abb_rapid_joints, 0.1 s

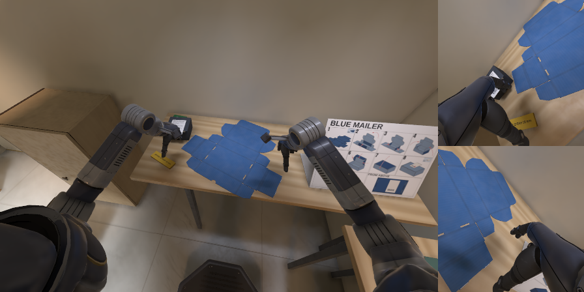R joints 34 51 -63 91 26 -92 30, 549 -176 135, -13 -14 -98, 99 3 -14, 96, tips 15 -12 123, 24 105 124, 6 106 125, -10 40 66, -21 39 60. L joints 58 52 -66 97 41 -82 8, 530 284 147, -7 11 -99, -98 20 9, 96, tips 15 12 123, 24 -105 124, 6 -106 125, -10 -40 66, -21 -39 60. Torso joints 627. Base. Camera 111 14 665, 65 11 -75, 16 -99 0
T_ROB_R: MoveAbsJ [33.8,51.5,-62.9,91.4,25.9,-91.5,29.9], vmax, fine, tool0;
T_ROB_R: g_MoveTo 96.0;
T_ROB_R: Set_thumb [15.1,-12.3,123.0];
T_ROB_R: Set_index [23.9,105.4,124.4];
T_ROB_R: Set_middle [6.1,106.3,125.3];
T_ROB_R: Set_ring [-10.1,40.0,65.9];
T_ROB_R: Set_little [-21.1,38.7,59.7];
T_ROB_L: MoveAbsJ [57.9,52.3,-66.3,96.6,41.5,-81.8,7.5], vmax, fine, tool0;
T_ROB_L: g_MoveTo 96.0;
T_ROB_L: Set_thumb [15.1,12.3,123.0];
T_ROB_L: Set_index [23.9,-105.4,124.3];
T_ROB_L: Set_middle [5.9,-106.2,125.3];
T_ROB_L: Set_ring [-10.2,-40.1,65.9];
T_ROB_L: Set_little [-21.3,-39.3,59.9];
Set_torso [626.9];
Set_base [0.0,0.0,0.0];

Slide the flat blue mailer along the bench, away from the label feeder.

T_ROB_R: MoveAbsJ [36.7,47.8,-66.8,90.6,23.0,-89.0,28.2], vmax, fine, tool0;
T_ROB_R: Set_thumb [14.9,-12.0,123.1];
T_ROB_R: Set_index [23.1,105.7,124.2];
T_ROB_R: Set_middle [6.0,106.3,125.3];
T_ROB_R: Set_ring [-10.5,41.0,66.5];
T_ROB_R: Set_little [-20.7,38.7,59.5];
T_ROB_L: MoveAbsJ [49.2,56.1,-65.8,84.6,42.5,-76.6,4.1], vmax, fine, tool0;
T_ROB_L: Set_thumb [15.0,12.0,123.1];
T_ROB_L: Set_index [23.1,-105.7,124.2];
T_ROB_L: Set_middle [6.0,-106.2,125.3];
T_ROB_L: Set_little [-20.5,-38.7,60.3];
Set_base [0.1,0.0,0.0];
